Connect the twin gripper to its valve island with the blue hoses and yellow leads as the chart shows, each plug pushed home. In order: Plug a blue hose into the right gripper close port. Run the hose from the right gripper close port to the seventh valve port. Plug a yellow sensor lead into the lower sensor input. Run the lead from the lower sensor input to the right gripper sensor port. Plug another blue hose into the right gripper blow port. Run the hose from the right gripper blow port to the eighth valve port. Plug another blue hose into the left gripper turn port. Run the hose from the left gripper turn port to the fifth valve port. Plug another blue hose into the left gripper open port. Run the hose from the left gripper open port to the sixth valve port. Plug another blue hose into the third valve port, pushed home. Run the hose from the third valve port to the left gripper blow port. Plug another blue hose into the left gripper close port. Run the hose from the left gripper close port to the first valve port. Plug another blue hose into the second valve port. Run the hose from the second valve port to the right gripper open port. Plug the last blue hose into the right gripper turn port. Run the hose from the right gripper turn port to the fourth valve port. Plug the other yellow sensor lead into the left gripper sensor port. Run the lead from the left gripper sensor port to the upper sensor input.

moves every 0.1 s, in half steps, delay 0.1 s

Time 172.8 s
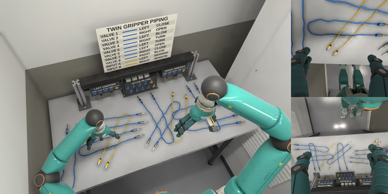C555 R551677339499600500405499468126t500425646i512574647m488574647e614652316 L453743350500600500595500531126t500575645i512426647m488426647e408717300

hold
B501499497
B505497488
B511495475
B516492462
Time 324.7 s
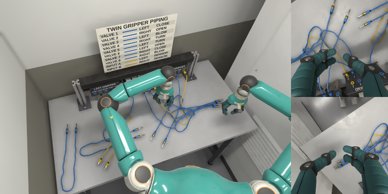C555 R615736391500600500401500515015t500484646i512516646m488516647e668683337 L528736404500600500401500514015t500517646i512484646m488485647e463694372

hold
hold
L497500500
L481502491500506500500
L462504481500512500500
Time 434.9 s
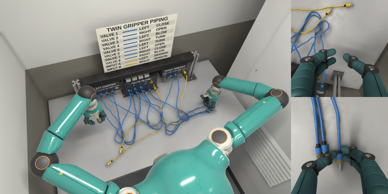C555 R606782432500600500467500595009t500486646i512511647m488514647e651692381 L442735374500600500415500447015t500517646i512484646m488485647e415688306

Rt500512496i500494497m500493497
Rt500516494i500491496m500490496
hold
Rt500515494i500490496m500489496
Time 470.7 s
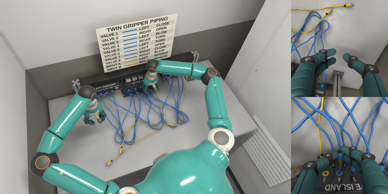C555 R511761442499600500406499467006t500489645i512510646m488513647e583700419 L442735374500600500415500447015t500517646i512484646m488485647e415688306

hold
hold
hold
hold
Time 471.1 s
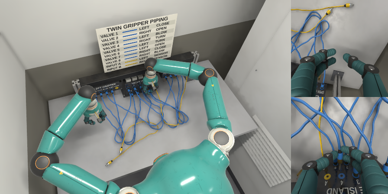C555 R511761442500600499405500468006t500489645i512510646m488513647e582700419 L442735374500600500415500447015t500517646i512484646m488485647e415688306

R495496511500498500500
R495494521500496500500
R494496519500496500500
R495502513
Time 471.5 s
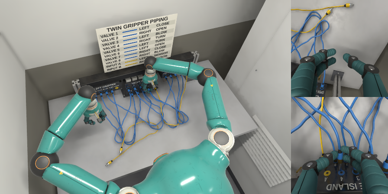C555 R510760445500600499406500466006t500489645i512510646m488513647e581700419 L442735374500600500415500447015t500517646i512484646m488485647e415688306

R495506511
R497506510
R497504507
R497500507
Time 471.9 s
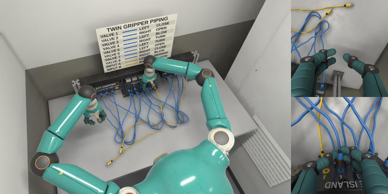C555 R509761447500600499406500466006t500489645i512510646m488514647e579701419 L442735374500600500415500447015t500517646i512484646m488485647e415688306

R498500504
hold
hold
R498500504
R497500510
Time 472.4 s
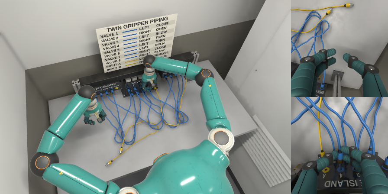C555 R509761447500600499406500466006t500489645i512510646m488514647e578702419 L442735374500600500415500447015t500517646i512484646m488485647e415688306

R495500511
R496502512
R496502515
R495500513
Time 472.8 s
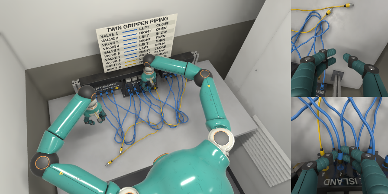C555 R508761449500600499406500466006t500489645i512510646m488513647e577702419 L442735374500600500415500447015t500517646i512484646m488485647e415688306

hold
R497500507
hold
hold
R497500510t500517492i500487494m500486494
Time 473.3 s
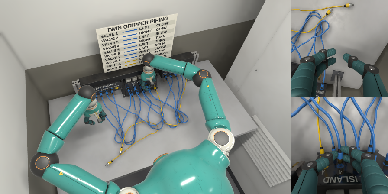C555 R508761450500600499406500465006t500489645i512510646m488513647e575702419 L442735374500600500415500447015t500517646i512484646m488485647e415688306

R496500515t500525486i500481490m500479490
R494500519t500526485i500480490m500478490
R492502523
R492502523i500480490
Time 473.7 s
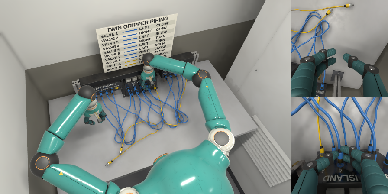C555 R507761451500600499406500465005t500490645i512510646m488513647e574703418 L442735374500600500415500447015t500517646i512484646m488485647e415688306

R493500522
R494500519
R494502516
hold
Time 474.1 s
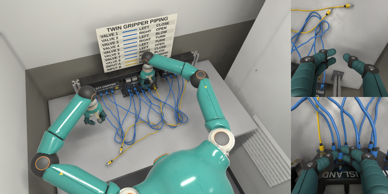C555 R507761453501600498406500465004t500490644i512510646m488513647e572703418 L442735374499600500415500447015t500517646i512484646m488485647e415688306

hold
R497500507t500523487i500482491m500480491
R502498499t500512494i500491496m500489495e517490500
R502498499t500499500i500502500m500499499e510488500
Rt500494501i500506500m500502500
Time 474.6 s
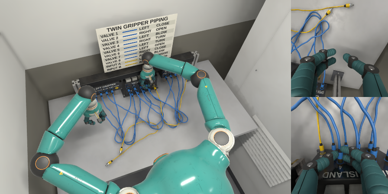C555 R507761453500600499406500466005t500490644i512510646m488513647e573703418 L442735374500600500415500447015t500517646i512484646m488485647e415688306

R499498498t500493501m500502500
R499496496t500494501
R506486484t500498501
R512474472t500501500
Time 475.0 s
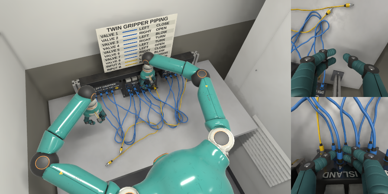C555 R507761452500600499406500466015t500483646i512515646m488516647e574702418 L442735374500600500415500447015t500517646i512484646m488485647e415688306

R515452462t500501500
R516438457500500500500
R519442450
R519456444500500500500
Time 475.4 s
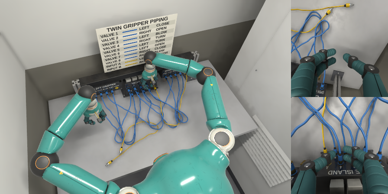C555 R510750444500600500406500466016t500483646i512516646m488516647e582695418 L442735374500600500415500447015t500517646i512484646m488485647e415688306

R516466454
R512472469
R506486484
Re502492499
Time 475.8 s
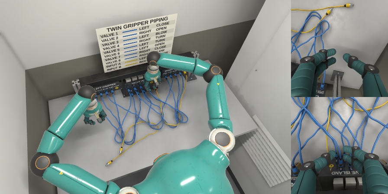C555 R513743435499600501406500466016t500483646i512516646m488516647e587692417 L442735374500600500415500447015t500517646i512484646m488485647e415688306

hold
hold
hold
hold
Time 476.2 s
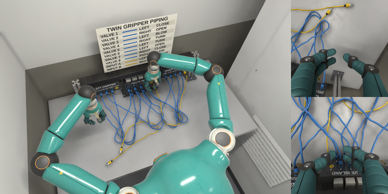C555 R513743435500600500406500466016t500483646i512516646m488516647e586691417 L442735374500600500415500447015t500517646i512484646m488485647e415688306

B500499504
B499497515
B498495531
B497493546
